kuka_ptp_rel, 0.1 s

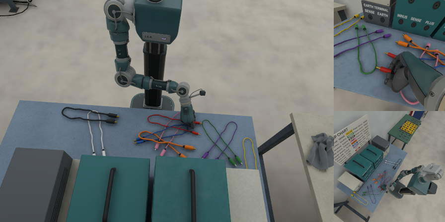R joints 23 -2 -81 89 -16 -70 100, 355 280 -3, 3 45 -89, 100 -5 0, 1, tips 18 34 106, 19 58 108, 6 44 68, -10 40 60, -21 40 55. Torso joints 785. Base. Camera 917 83 1108, -49 3 -87, -9 99 8

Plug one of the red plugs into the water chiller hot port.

PTP_REL {A1 0.35, A2 0.05, A3 -0.11, A4 0.47, A5 0.36, A6 -0.49, A7 0.00}
GRIP(0.0)
SET_middle({middle_x 0.0, middle_y 0.0, middle_z -1.5})
SET_ring({ring_x 0.1, ring_y 0.4, ring_z -1.3})
